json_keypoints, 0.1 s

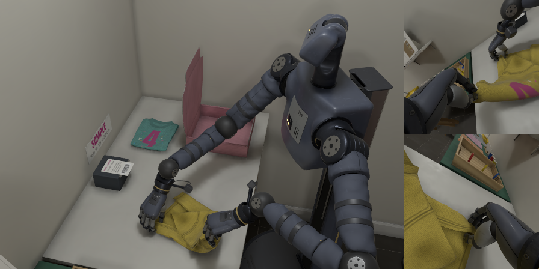R 607 14 16, 0 0 -100, 70 71 0, 28, tips 15 25 124, 21 68 125, 4 68 125, -12 69 122, -28 71 109. L 439 214 163, 17 -4 -98, -96 23 -17, 0, tips 17 -39 124, 22 -53 126, 8 -50 125, -13 -47 122, -28 -49 109. Base. Camera 639 1026 1264, -15 -76 -63, -98 19 0
{"right": {"points": [606.4, 13.9, 136.0, 589.7, -3.0, 15.9, 623.9, 31.4, 16.1], "thumb": [15.1, 24.7, 124.4], "index": [21.0, 68.3, 125.4], "middle": [4.0, 68.1, 125.0], "ring": [-12.5, 68.8, 121.6], "little": [-27.9, 70.8, 109.3]}, "left": {"points": [418.5, 218.3, 280.9, 429.1, 215.8, 160.9, 448.2, 211.3, 164.4], "thumb": [16.7, -39.1, 124.2], "index": [22.3, -52.6, 126.2], "middle": [8.0, -50.3, 125.4], "ring": [-12.6, -47.3, 121.9], "little": [-28.1, -49.2, 108.7]}, "base": [0.0, 0.0, 0.000]}

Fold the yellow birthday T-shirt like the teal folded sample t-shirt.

{"right": {"points": [606.4, 13.3, 131.7, 589.8, -3.6, 11.7, 623.7, 30.6, 11.8], "thumb": [15.3, 25.3, 124.4], "middle": [4.0, 68.4, 125.2], "ring": [-12.5, 68.9, 121.7], "little": [-27.8, 70.9, 109.2]}, "left": {"points": [418.9, 218.3, 280.6, 429.2, 215.8, 160.6, 448.9, 211.2, 164.2], "thumb": [20.6, -78.8, 101.1], "index": [18.7, -28.3, 113.6], "middle": [4.8, -39.2, 118.5], "little": [-28.0, -49.1, 108.7]}, "base": [-0.2, 0.0, 0.000]}
